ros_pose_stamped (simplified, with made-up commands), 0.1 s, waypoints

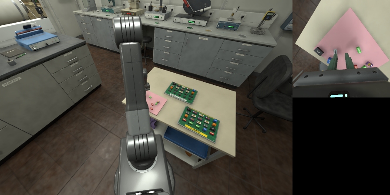R 528 -36 65, 0 0 -100, 21 -98 0, 24. Base. Camera -90 -7 737, 66 -6 -75, -9 -100 0
pose: {position: {x: 0.5275, y: -0.0362, z: 0.0652}, orientation: {x: 0.994, y: 0.106, z: -0.001, w: 0.002}}
gripper: {position: 0.0237}
base: {forward: 0.0000, left: 0.0000, turn_left: 0.000}

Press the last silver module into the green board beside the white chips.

pose: {position: {x: 0.5246, y: -0.0145, z: 0.0549}, orientation: {x: 0.997, y: 0.083, z: 0.000, w: -0.002}}
base: {forward: -0.0001, left: 0.0003, turn_left: 0.000}
